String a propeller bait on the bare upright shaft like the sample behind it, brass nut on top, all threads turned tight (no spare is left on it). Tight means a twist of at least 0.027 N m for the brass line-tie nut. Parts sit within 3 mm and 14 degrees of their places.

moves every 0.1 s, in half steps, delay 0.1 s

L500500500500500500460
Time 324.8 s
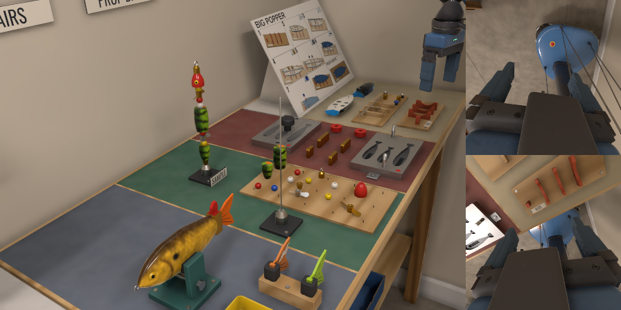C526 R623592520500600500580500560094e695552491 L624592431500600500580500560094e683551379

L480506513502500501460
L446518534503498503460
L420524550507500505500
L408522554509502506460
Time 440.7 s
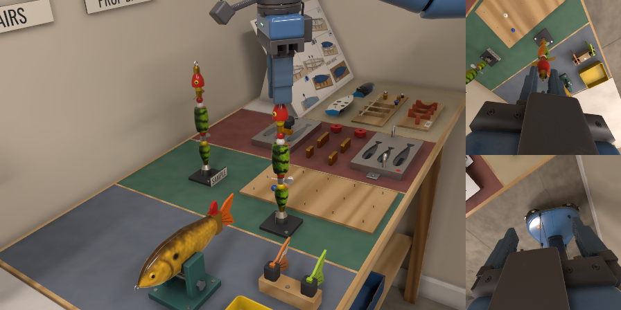C526 R642592494500600500580500560094e714552465 L515558418500600500535500406021e591517400

L501500498500390500500
L500500500500388500500
L500498500500390500500
L502498501500390500500
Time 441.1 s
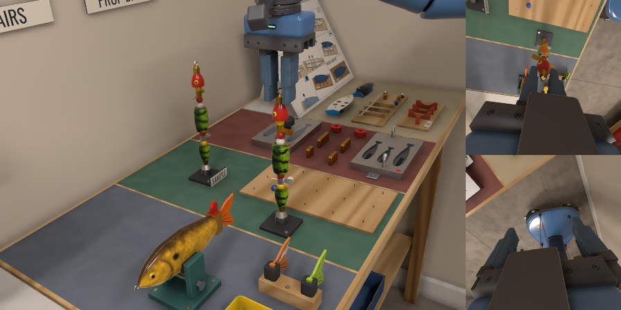C526 R642592494500600500580500560094e714552465 L515558417500600500593500463021e591517400

L502500501500390500500
L500500500500390500500
L500500500500390500500
L500498500500390500500
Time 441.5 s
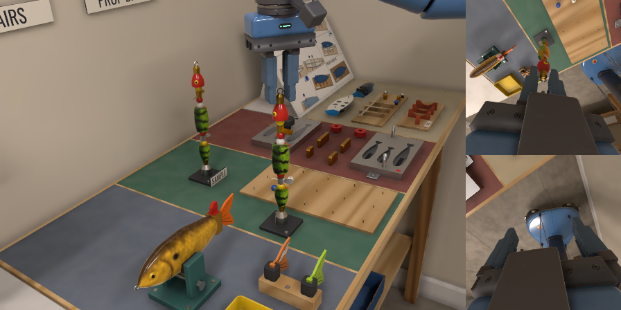C526 R642592494500600500580500560094e714552465 L515558417500600500590500544021e591517400

L501498498500390500500
L501498498500390500500
L502500501500390500500
L502500501500390500500
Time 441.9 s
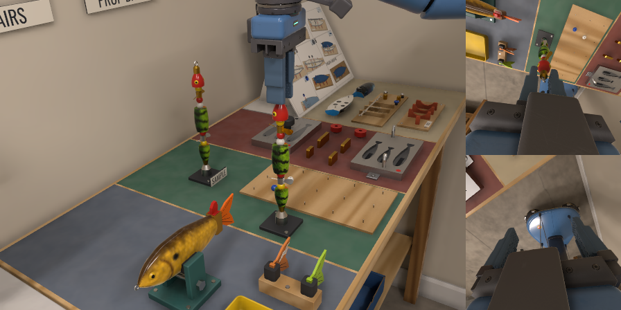C526 R642592494500600500580500560094e714552465 L515558417500600500538500593021e591517400

L500500500500390500500
L500500500500388500500
L500498500500388500500
L500498500500390500500
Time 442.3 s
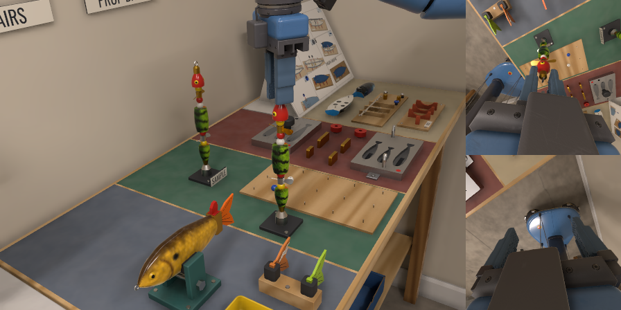C526 R642592494500600500580500560094e714552465 L515558417500600500447500585021e591517400

L501498498500390500500
L501500498500390500500
L500500500500390500500
L502500501500390500500
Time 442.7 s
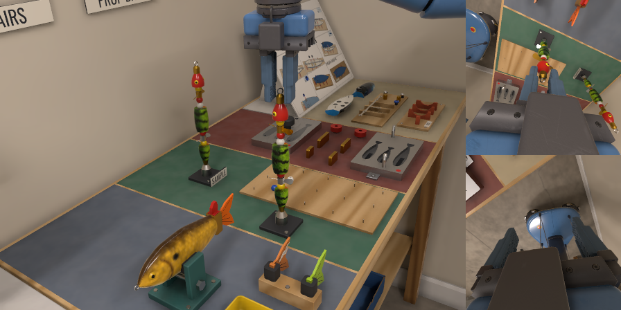C526 R642592494500600500580500560094e714552465 L515559417501600500402501518021e591517400

L502498501499390502500
L500498500499390502500
L500500500500398500500
L500500500500436500500
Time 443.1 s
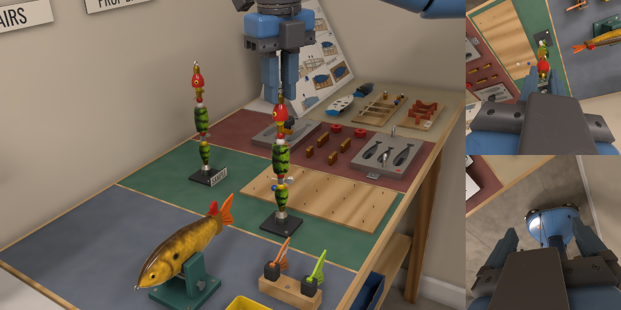C526 R642592494500600500580500560094e714552465 L515558417500600500419500441021e591517400

hold
L500498500500496500500
L503498499500500500487
hold
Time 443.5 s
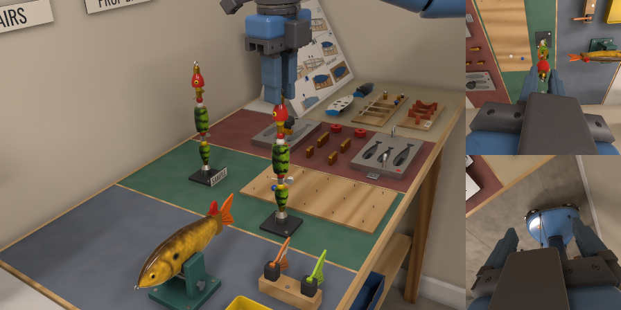C526 R642592494500600500580500560094e714552465 L515558417500600500426500433021e591517400

L500500500
hold
hold
hold
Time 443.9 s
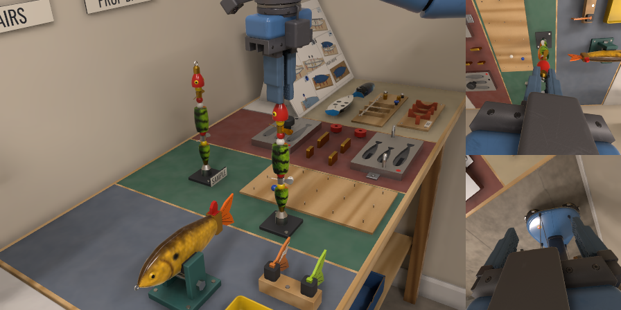C526 R642592494500600500580500560094e714552465 L516558418500600499426500433012e591517400

L500500500502508501500
L500500500502546501500
L500500500500586500500
L501500498500606500500
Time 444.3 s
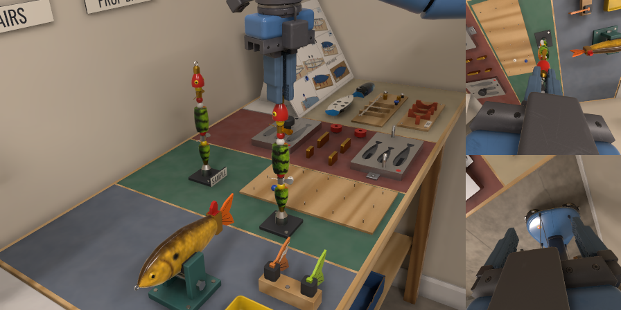C526 R642592494500600500580500560094e714552465 L516558418500600500412500453012e591517400

L500500500500610500500
L500500500500610500500
L500500500500610500500
L500500500500610500500
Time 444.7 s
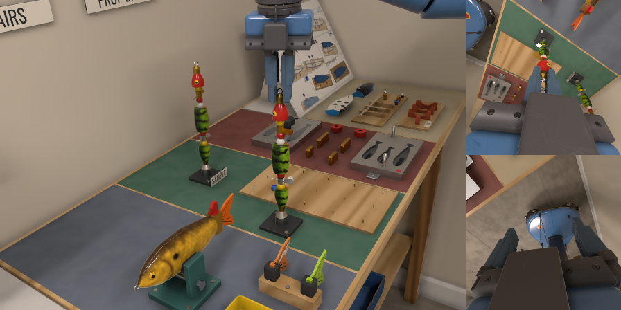C526 R642592494500600500580500560094e714552465 L516558418500600500410500543012e591517400

L501500498500610500500
L501498498500610500500
L500498500500610500500
L500498500500610500500
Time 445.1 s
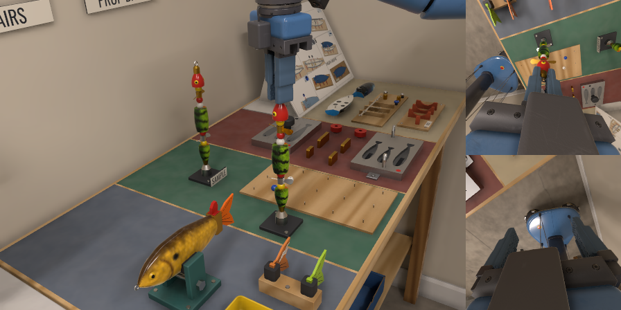C526 R642592494500600500580500560094e714552465 L516558418500600500471500596012e591517400

L500498500500612500500
L500498500500610500500
L501498498500610500500
L501498498500610500500
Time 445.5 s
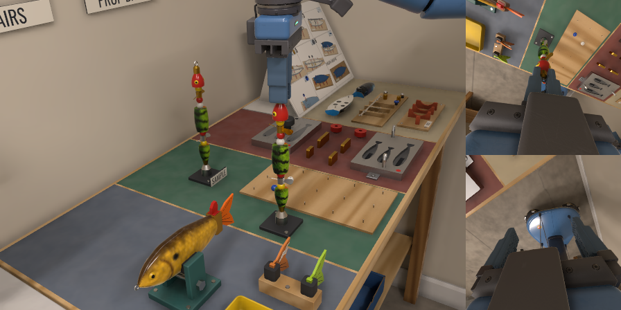C526 R642592494500600500580500560094e714552465 L516558418500600500542500591012e591517400

L501498498500610500500
L500498500500610500500
L500498500500610500500
L500498500500610500500
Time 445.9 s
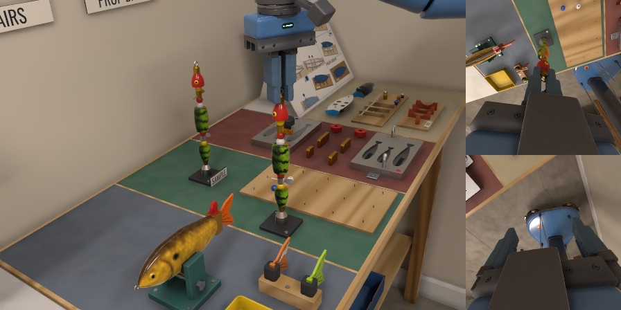C526 R642592494500600500580500560094e714552465 L516559418500600500598500520012e591517400

L501498498500612500500
L501498498500610500500
L501498498500610500500
L500498500500610500500
